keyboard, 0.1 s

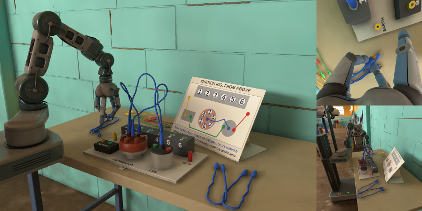R -247 432 1408, 0 100 1, -99 0 13, 11, tips 0 -14 157, 106 0 152, 0 15 157, -103 0 153. Base. Camera 529, -1 27 96, 100 2 0

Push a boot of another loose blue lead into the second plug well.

> d6 s26 i1 e9 x11 index 2 0 -1 ring 2 0 2
